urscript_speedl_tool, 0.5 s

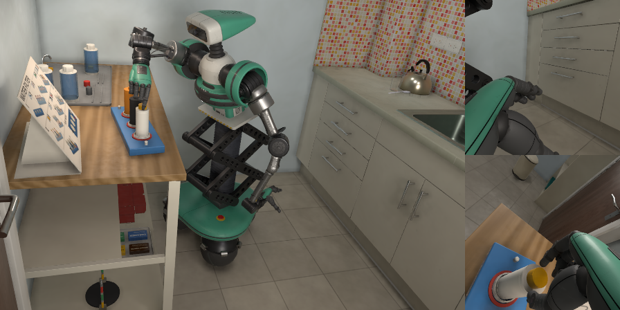R -264 527 1322, -7 100 -3, 26 -1 -97, 24, tips 15 20 124, 15 74 125, 6 44 72, -10 41 64, -21 39 56. L 373 1099 1638, 79 55 28, -3 48 -88, 96, tips 15 12 123, 21 -106 124, 4 -106 125, -13 -107 122, -28 -104 102. Base. Camera 1532, 6 47 88, 99 -12 0

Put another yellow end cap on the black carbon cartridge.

speedl(in_tool([-0.024, -0.086, -0.078, -0.01, 0.05, 0.50]), a=5) # right
rq_move(186) # right
set_thumb([0.000, -0.002, 0.000]) # right
set_index([0.000, 0.000, 0.000]) # right
set_middle([0.000, 0.000, 0.002]) # right
set_ring([0.000, 0.000, 0.002]) # right
set_little([-0.001, 0.000, 0.007]) # right
speedl(in_tool([0.000, 0.000, 0.000, 0.00, 0.00, 0.00]), a=5) # left
rq_move(0) # left
set_thumb([0.000, 0.000, 0.000]) # left
set_index([0.000, 0.000, 0.000]) # left
set_middle([0.000, 0.000, 0.000]) # left
set_ring([0.000, 0.000, 0.000]) # left
set_little([0.000, 0.000, 0.000]) # left
set_base([0.000, 0.000, 0.000])
